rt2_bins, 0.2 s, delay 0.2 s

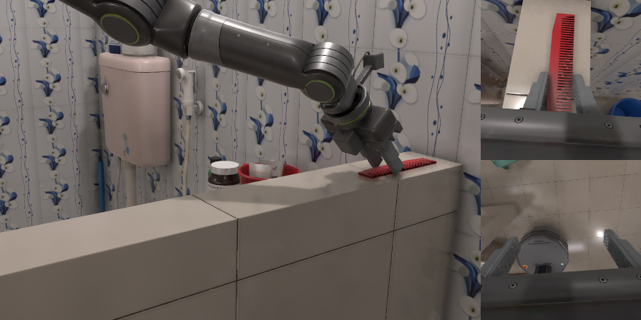R 641 -234 1099, 0 0 -100, 0 -100 0, 110. L 449 845 1017, -1 69 -72, 100 1 0, 32. Camera 1009 157 1244, -79 56 -26, 58 82 1

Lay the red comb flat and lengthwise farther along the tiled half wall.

0 128 128 128 128 128 128 0 127 128 134 128 128 128 191
